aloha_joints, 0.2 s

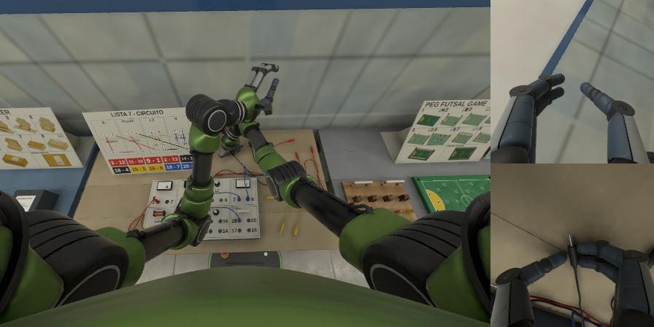R joints -23 37 47 39 -92 72, 590 71 1, 4 4 -100, 62 -79 0, 14, tips 0 -16 129, 12 15 131, -12 15 131. L joints -24 15 134 25 -91 7, 560 -77 471, 77 -61 16, -8 -35 -93, 23, tips 0 21 146, 12 -20 147, -12 -19 147. Torso joints 637. Base. Head 0 62. Camera 96 0 825, 47 0 -88, 0 -100 0
[-0.412, 0.255, 2.347, 0.437, -1.581, 0.125, 0.18, 0.000, 0.021, 0.146, 0.012, -0.020, 0.147, -0.012, -0.019, 0.147, -0.398, 0.638, 0.815, 0.686, -1.611, 1.255, 0.11, 0.000, -0.016, 0.129, 0.012, 0.015, 0.131, -0.012, 0.015, 0.131, 0.637, 0.000, 0.000, 0.000, 0.000, 1.082]

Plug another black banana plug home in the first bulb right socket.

[-0.409, 0.257, 2.342, 0.440, -1.579, 0.123, 0.19, 0.000, 0.021, 0.146, 0.012, -0.020, 0.147, -0.012, -0.020, 0.146, -0.397, 0.656, 0.756, 0.684, -1.583, 1.222, 0.04, 0.000, -0.012, 0.130, 0.012, 0.011, 0.131, -0.012, 0.011, 0.131, 0.636, 0.000, 0.000, 0.000, -0.001, 1.082]
